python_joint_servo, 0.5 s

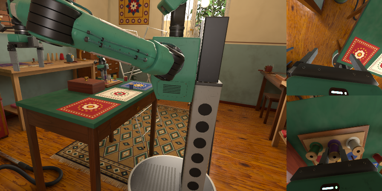R joints 91 51 -100 62 -81 89 -159, 677 -480 833, -14 3 -99, -17 -98 0, 32. L joints 116 50 -103 89 -74 98 -142, 619 352 1040, 0 0 -100, 0 -100 0, 110. Torso joints 519. Base. Camera 25 936 1148, 19 -94 -29, -98 -21 4
right.servo_j([1.594, 0.889, -1.748, 1.086, -1.420, 1.561, -2.784])
right.gripper.move(0.032)
left.servo_j([2.033, 0.878, -1.795, 1.551, -1.292, 1.718, -2.482])
left.gripper.move(0.110)
torso.move(0.519)
base.move(0.000, 0.000, 0.000)

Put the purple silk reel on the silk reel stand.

right.servo_j([1.577, 0.886, -1.748, 1.080, -1.423, 1.544, -2.787])
right.gripper.move(0.026)
